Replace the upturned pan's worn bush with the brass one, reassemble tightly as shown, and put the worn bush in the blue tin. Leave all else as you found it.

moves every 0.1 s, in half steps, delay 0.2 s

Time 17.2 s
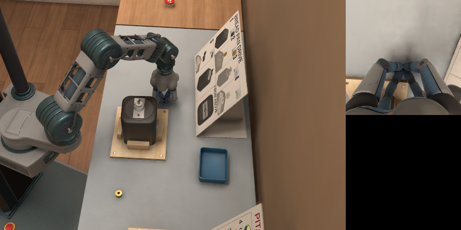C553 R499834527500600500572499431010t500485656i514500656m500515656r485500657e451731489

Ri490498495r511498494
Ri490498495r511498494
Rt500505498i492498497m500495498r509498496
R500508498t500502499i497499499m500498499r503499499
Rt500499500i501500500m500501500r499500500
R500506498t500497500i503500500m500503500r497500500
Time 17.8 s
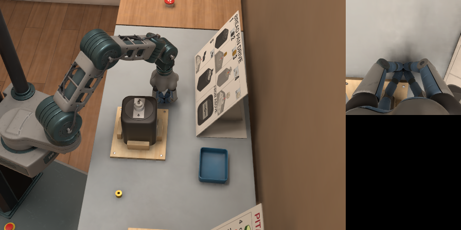C553 R499834527501600500572499431011t500485657i515500657m500515656r485500657e451731489

R500502498t500495500i505500500m500505500r495500500
R502484498t500488500i512500500m500512500r488500499
R500460498i512500500m500513501r489500500
R500434498i508500500m500508501r493500500
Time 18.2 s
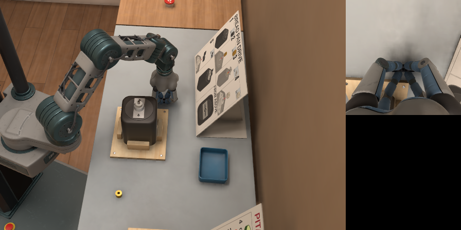C553 R499834527500600500572500431021t500479657i520500657m500520656r479500657e451731488

R499416496t500498501i503500501
R497404494m500499501
R494400491
R491404483500502500500m500499500
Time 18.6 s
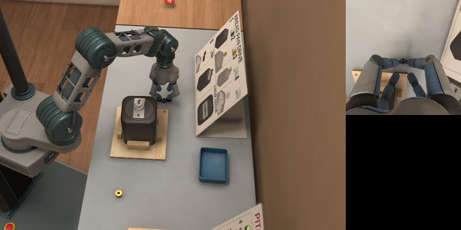C553 R498817526501600500572500431037t500472658i528500657m500528657r472500657e445725484

R484410472
R475418456498502502500
R469426443498502502500
R462436430
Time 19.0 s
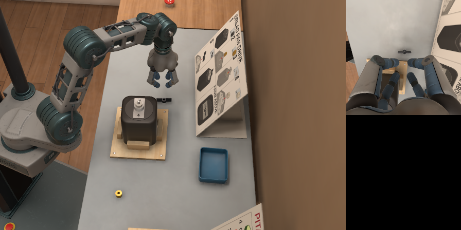C553 R496799522501600500572500430035t500472658i528500658m500527657r472500657e438719477

R458444421500502500500
R453450417
R453456417498502502500
R456470421
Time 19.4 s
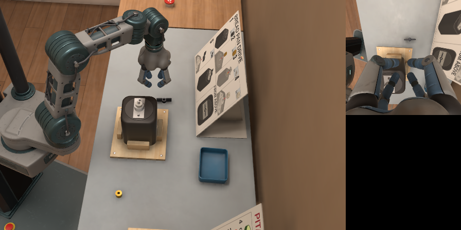C553 R486785505501600501571500429035t500472658i528500658m500527657r472500657e426715464

R462486430
R471508445
R479526463
R490538482
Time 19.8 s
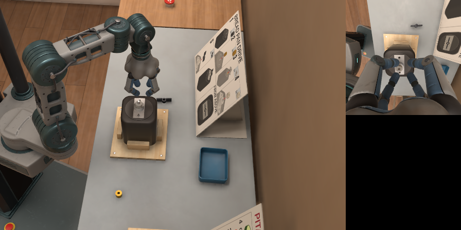C553 R479781492501600500570500429035t500472658i528500658m500527657r472500657e415713454

R497542494
R500536498
R500524500
R500512500
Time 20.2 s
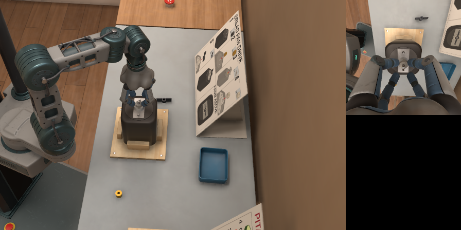C553 R477790488500600500570500429035t500472658i528500658m500527657r472500657e415713453

hold
hold
hold
Rt500506500i495500500m500496500r504500500
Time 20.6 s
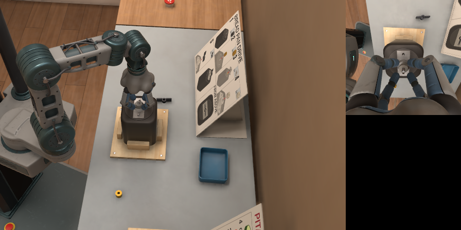C553 R477791488500600500570500429035t500472658i527500658m500527657r472500657e415713453

hold
Rt500506500i495500500m500496501
Rt500506499i494500499m500496500r504500500
Rt500506500i495500500m500495500r504500500
Rt500505500i495500500m500494500r504500501
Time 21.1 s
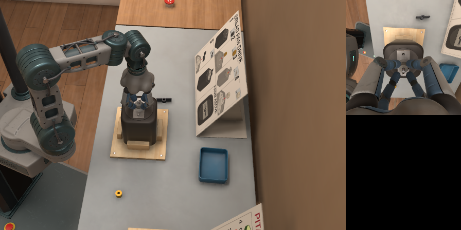C553 R477791488500600500570500429024t500479658i522500658m500523658r476500657e415713453

Rt500505500i496500500m500495500r504500500
Rt500499500i499500500m500499500r505500500
Rt500499499m500500499r505500500
Rr502500500
Rt500506498i494500497m500493497r503500498
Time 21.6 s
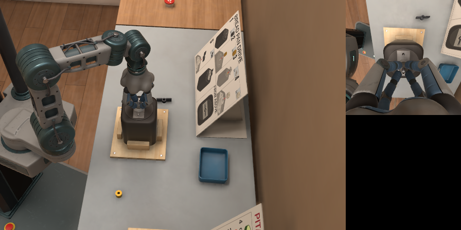C553 R477791488500600500570500429019t500482658i519500658m500520658r482500658e415713453

Rt500508498i491500496m500490496r507500496
R500498500t500506498i493500497m500492497r505500497
R500490500
R500478500t500503498i496500498m500495498r503500498e500502492
R500460500t500502499i497500499m500497499r502500499
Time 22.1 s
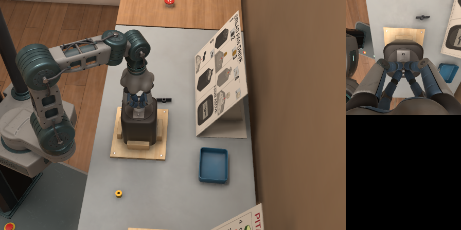C553 R477790488500600500570500429008t500487656i513500656m500514655r486500656e415713453

R500458508m500497499r503500499
R501472528i497500499r502500499
R503490536t500501502i500500502m500500502r500500502
R502498522
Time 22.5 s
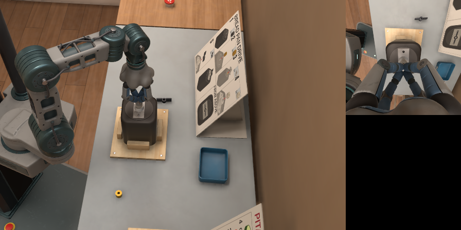C553 R477783489500600500570500429004t500488655i512500655m500512655r487500655e415713453

Rt500502502i499500502r500500502
Rt500504500i497500501m500497501r503500501
Rt500506500i495500501m500496501r504500501
R499500496t500491499i508500499m500508500r493500500
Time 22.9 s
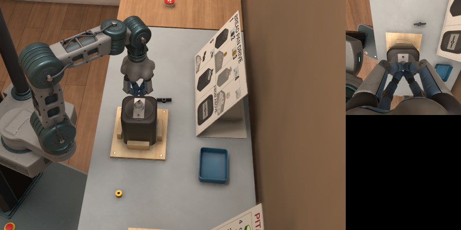C553 R477782493500600500570500429005t500489658i513500658m500513657r486500657e416713454

R499502486t500482500i515500499m500516500r485500500
R499506476t500484498m500515499r486500499
R499512474
R498518480
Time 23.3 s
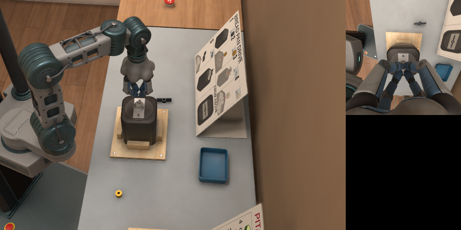C553 R477783491500600500570500429029t500475658i523500658m500523658r477500658e415713453

R498522488t500499500
R499526496
R500526500
R500524500
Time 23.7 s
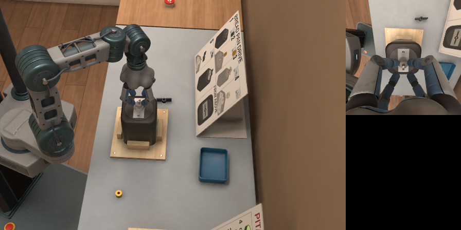C553 R477787488500600500570500429035t500473657i527500658m500527657r473500657e415713452

R500518500
R500512500
R500506500
hold
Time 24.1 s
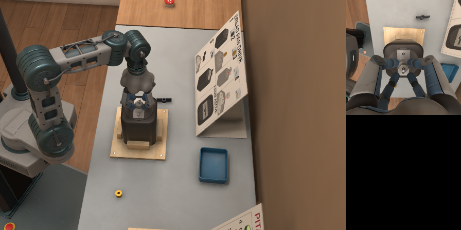C553 R477792488500600500570500429036t500473657i527500658m500527657r473500657e415713452

hold
Rt500502500i497500500m500498500r502500500
Rt500504500i495500500m500495500r505500500
Rt500504500i495500500
Rt500504500i495500500m500495500r505500500
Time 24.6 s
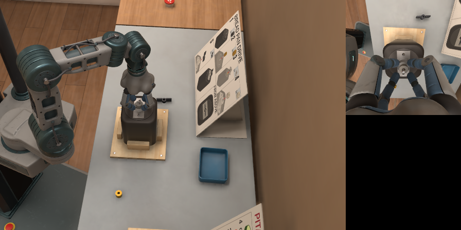C553 R477792488500600500570500429031t500475657i524500658m500525657r475500657e415713452

Rt500504500i495500500m500495500r505500500
Rt500504500i495500500m500495500r505500500
Rt500504500i495500500m500495500r505500500
Rt500505500i499500500m500499500r500500499
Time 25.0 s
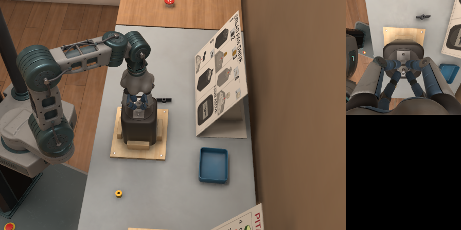C553 R477792488500600500570500429020t500480658i519500658m500520658r480500658e415713452

Rt500501499i496500498m500497498r504500498
Rt500504498i491500496m500492496r509500496
Ri490500495m500490495r510500496
Rt500504498i491500496m500492497r508500497
hold
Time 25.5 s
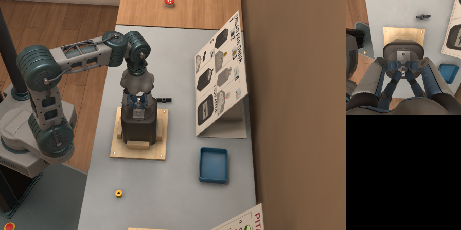C553 R477792488500600500570500429019t500481657i519500658m500519657r481500657e415713452

hold
R500492500
R500482500m500492496
R500466500
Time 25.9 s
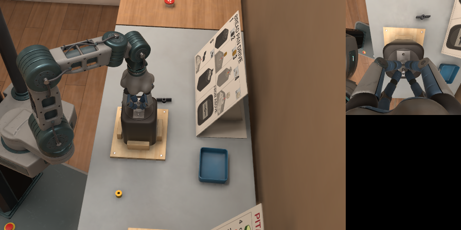C553 R477791488500600500570500429019t500481657i519500658m500519658r481500658e415713452

R498456502
R499464518
R501482538
R504502564
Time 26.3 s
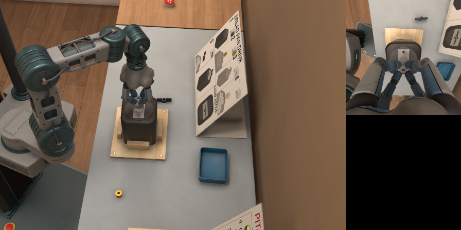C553 R477784489500600500570500429019t500481657i519500658m500519657r481500658e415713452

R504516585
R503526591
R503536587
R503550577
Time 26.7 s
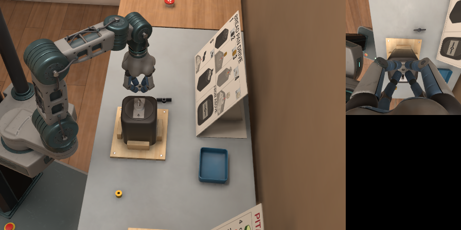C553 R478786506500600499570500429019t500481657i519500658m500519657r481500658e421714461

R503562567
R502576555
R502590542
R500598533
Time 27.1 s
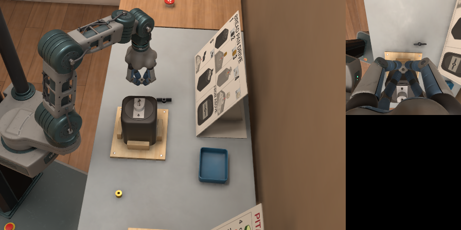C553 R478799520500600499570500429019t500481657i519500658m500519657r481500658e428716472

R501602524
R499602518
R501598516
R500580510
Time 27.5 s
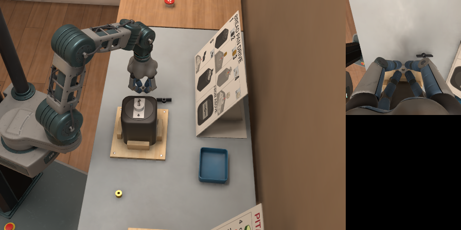C553 R479821526500600499570500429019t500481657i519500658m500519657r481500658e435720481

R501560504e520522517
R500538500
R500520498
R500508500
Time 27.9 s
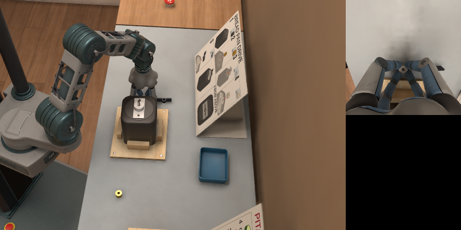C553 R479835528500600500570500429019t500481657i519500658m500519657r481500658e440724487

hold
hold
Rt500502499i496500498m500496498r504500498
R500498500t500499500i499500500m500500499r500500499
R500496500t500498500i502500500m500502500r498500500
